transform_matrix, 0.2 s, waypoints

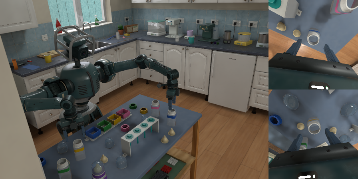R 382 -327 151, 0 0 -100, 42 91 0, 78. L 622 258 153, 0 0 -100, -28 96 0, 78. Base. Camera 1285 -835 867, -61 67 -42, 76 65 -6
right matrix: -0.909 0.418 0.002 0.382 0.418 0.909 0.002 -0.327 -0.001 0.003 -1.000 0.151; gripper: 0.078
left matrix: -0.961 -0.278 0.001 0.622 -0.278 0.961 -0.003 0.258 0.000 -0.003 -1.000 0.153; gripper: 0.078
base: 0.000 0.000 0.000

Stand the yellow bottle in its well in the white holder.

right matrix: -0.908 0.420 0.002 0.382 0.420 0.908 0.001 -0.327 -0.001 0.002 -1.000 0.141
left matrix: -0.959 -0.282 0.004 0.622 -0.282 0.959 -0.003 0.258 -0.003 -0.004 -1.000 0.143
